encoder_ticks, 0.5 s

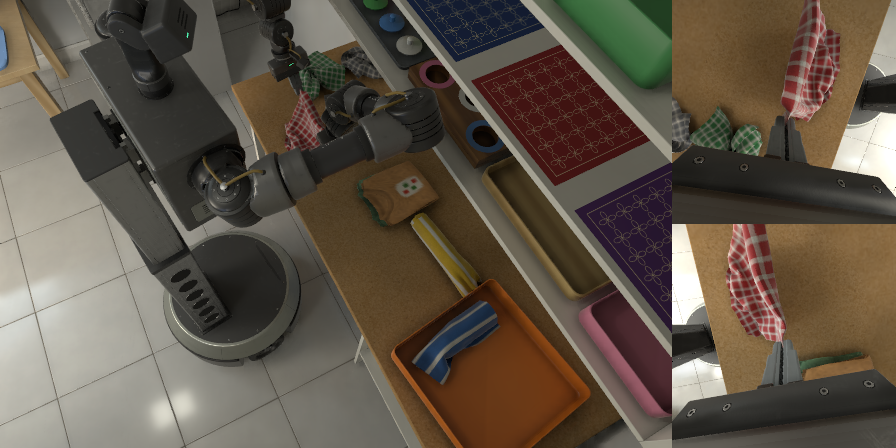R joints 107 18 -126 125 -42 -15 102, 439 -90 990, 16 26 -95, 99 -9 14, 2. L joints 96 33 -109 122 -56 -10 79, 458 138 989, 11 -29 -95, -99 9 -14, 2. Torso joints 821. Base. Camera -63 -752 2175, 27 35 -90, 82 -57 2
3262,2257,614,3475,1567,1872,3212,2,3135,2425,804,3431,1407,1937,2942,2,821,0,0,2048

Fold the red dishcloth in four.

3182,2266,611,3389,1578,1802,3107,0,3070,2413,792,3340,1462,1867,2833,0,821,0,0,2048
